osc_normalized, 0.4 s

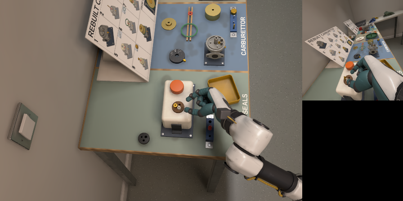R 617 -462 983, 77 29 -56, 35 -94 0, 8, tips 15 31 124, 15 64 126, 6 44 74, -10 40 66, -22 39 60. Base. Camera 433 -139 1815, 31 -30 -90, -84 -52 -12

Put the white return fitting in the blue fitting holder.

[0.121, 0.053, -0.146, -0.010, -0.005, 0.013, 0.83, 0.000, 0.000, 0.000, 0.000, 0.000, 0.000, 0.000, 0.000, 0.000, 0.000, 0.000, 0.000, 0.000, 0.000, 0.000, 0.000, 0.000, 0.000]
